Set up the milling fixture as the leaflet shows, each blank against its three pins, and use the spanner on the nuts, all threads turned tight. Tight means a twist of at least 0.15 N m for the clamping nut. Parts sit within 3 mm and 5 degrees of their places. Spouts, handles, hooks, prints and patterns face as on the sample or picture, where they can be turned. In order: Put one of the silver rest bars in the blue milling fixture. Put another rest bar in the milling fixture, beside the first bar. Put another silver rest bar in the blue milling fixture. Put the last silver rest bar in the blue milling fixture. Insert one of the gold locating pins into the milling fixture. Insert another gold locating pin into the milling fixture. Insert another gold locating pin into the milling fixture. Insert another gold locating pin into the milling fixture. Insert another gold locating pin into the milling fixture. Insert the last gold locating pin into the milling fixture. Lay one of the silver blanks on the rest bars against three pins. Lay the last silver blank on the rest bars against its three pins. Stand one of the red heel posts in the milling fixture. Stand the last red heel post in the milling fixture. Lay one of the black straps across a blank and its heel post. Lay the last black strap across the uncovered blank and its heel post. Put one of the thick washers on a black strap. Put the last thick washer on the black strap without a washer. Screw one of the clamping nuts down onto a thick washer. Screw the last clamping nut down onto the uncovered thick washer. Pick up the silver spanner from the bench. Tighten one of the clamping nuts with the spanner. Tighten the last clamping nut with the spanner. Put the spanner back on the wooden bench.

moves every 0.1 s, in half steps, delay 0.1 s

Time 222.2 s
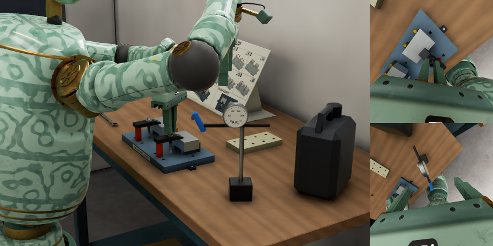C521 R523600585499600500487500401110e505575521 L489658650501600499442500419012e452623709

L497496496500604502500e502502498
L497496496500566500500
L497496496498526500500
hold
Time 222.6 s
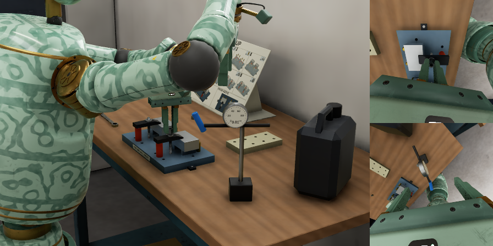C521 R523600585499600500487500401110e505576521 L489658650501600499404501472012e451626708

hold
L497496496500500500510
hold
hold
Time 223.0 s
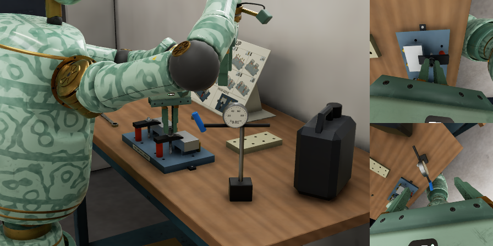C521 R523600585499600500487500401110e505576521 L489658649501600499403501474015e451626708

L498498498
L498498500500494500500
L498498500500456500500
L500498500500414500500
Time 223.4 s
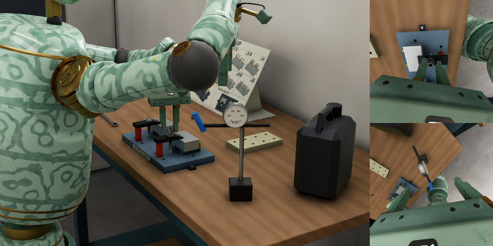C521 R523600584499600500487500401110e505576521 L488657649501600499404501473022e452625708

L500500500500394500500
L500500502500390500500
L498498500500390500500e502462512
L498498500500390500500
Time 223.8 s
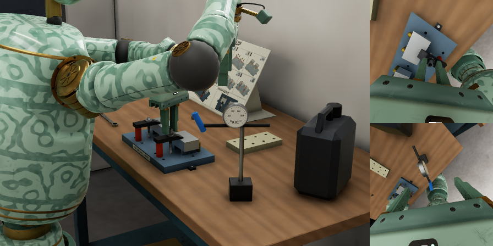C521 R523600584499600500487500401110e505576521 L488657649501600500443500418022e453617711

L498498500500390500500
L500498500500388500500
L500498500500388500500
L500498500500390500500e501464504
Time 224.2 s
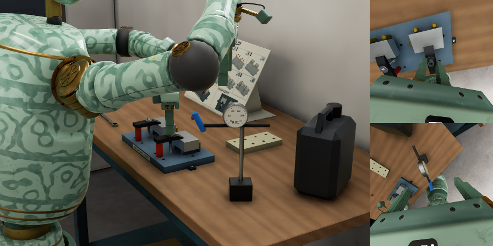C521 R523600584499600500487500401110e505576521 L488657649501600500521500402022e453608712

L500498500500390500500
L500500500500390500500
L500498500500390498500
L498498500500390500500
